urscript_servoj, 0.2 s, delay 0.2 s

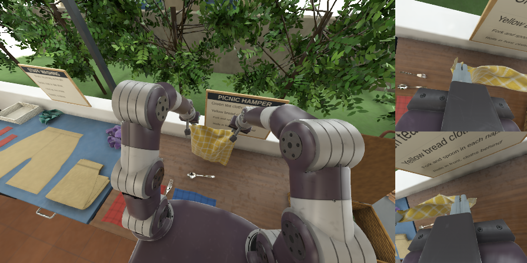R joints -17 10 28 90 0 24 25, 536 -47 358, 46 14 -88, -9 -98 -20, 3. L joints 0 19 3 113 0 15 1, 537 186 358, 51 0 -86, 1 -100 1, 2. Torso joints 808. Base. Head 15 48. Camera 19 21 882, 64 17 -74, 26 -97 0
servoj([-0.2902, 0.1706, 0.4902, 1.5634, 0.0002, 0.4130, 0.4280]) # right
rq_move(247) # right
servoj([-0.0070, 0.3332, 0.0482, 1.9640, -0.0056, 0.2594, 0.0189]) # left
rq_move(250) # left
set_torso([0.808])
set_base([0.000, 0.000, 0.0000])
set_head([0.2618, 0.8389])

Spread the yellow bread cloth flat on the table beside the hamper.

servoj([-0.2863, 0.0841, 0.4490, 1.5853, -0.0029, 0.4698, 0.3041]) # right
rq_move(239) # right
servoj([-0.0133, 0.2391, 0.0051, 1.9705, -0.0083, 0.3708, 0.0280]) # left
rq_move(255) # left
